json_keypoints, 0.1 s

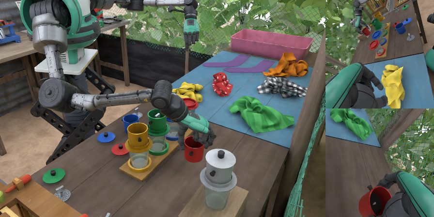R 523 -459 117, 0 -1 -100, 97 25 0, 57, tips 15 9 125, 24 80 125, 7 82 125, -10 40 58, -21 40 53. L 507 196 221, 0 0 -100, 0 100 0, 5, tips 15 -32 124, 15 -61 125, 6 -44 74, -10 -40 66, -21 -39 60. Base. Camera 470 -1146 649, -6 86 -51, 100 6 -1
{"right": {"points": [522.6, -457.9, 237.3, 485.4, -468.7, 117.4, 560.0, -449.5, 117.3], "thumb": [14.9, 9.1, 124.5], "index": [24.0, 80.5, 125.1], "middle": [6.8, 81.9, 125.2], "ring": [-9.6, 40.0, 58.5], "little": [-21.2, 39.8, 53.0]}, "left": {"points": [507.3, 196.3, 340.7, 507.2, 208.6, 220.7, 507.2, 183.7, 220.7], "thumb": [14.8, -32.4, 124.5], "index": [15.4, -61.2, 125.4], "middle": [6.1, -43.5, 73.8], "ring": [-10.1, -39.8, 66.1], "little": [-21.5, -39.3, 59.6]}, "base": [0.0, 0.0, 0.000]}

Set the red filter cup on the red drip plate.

{"right": {"points": [540.3, -409.6, 253.0, 510.4, -421.1, 133.2, 569.1, -399.8, 132.8], "thumb": [15.2, 21.8, 123.7], "index": [23.4, 74.1, 124.5], "middle": [6.6, 75.2, 124.2], "ring": [-9.7, 40.9, 57.4], "little": [-21.1, 40.6, 51.9]}, "left": {"points": [507.4, 196.4, 340.7, 507.3, 208.8, 220.7, 507.3, 183.6, 220.7], "thumb": [15.0, -32.5, 124.5], "index": [15.1, -61.9, 125.3], "middle": [6.1, -43.5, 74.0], "ring": [-10.1, -39.7, 66.1], "little": [-21.1, -39.1, 59.7]}, "base": [0.0, -0.1, 0.000]}
